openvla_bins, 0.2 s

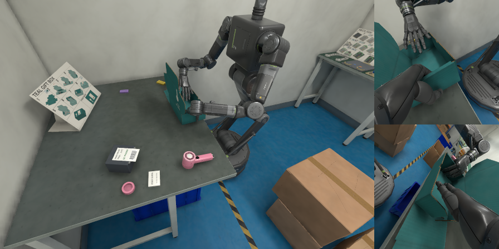R -27 -231 1301, -22 74 64, 27 68 -69, 30, tips 57 103 74, 27 143 97, 5 154 102, -18 145 97, -53 122 81. L 59 -40 1137, 15 64 75, 34 68 -65, 5, tips 17 -37 123, 22 -56 125, 4 -57 124, -12 -59 121, -28 -57 109. Base. Camera 1569, 2 -73 -68

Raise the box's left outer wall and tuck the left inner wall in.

138 128 132 128 128 128 79 128 128 128 128 128 128 128 128 128 128 128 128 128 128 128 132 127 129 128 128 128 0 128 128 128 128 128 128 128 128 128 128 128 128 128 128 128 128 128 128
